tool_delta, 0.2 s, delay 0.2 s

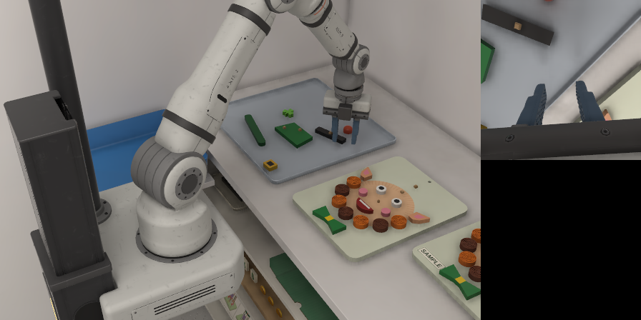R 237 908 1356, 0 100 -1, 96 0 -28, 37. Base. Camera 1808, -2 58 81, 100 3 0

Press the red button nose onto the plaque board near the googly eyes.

R591497501500500533500 B500500500
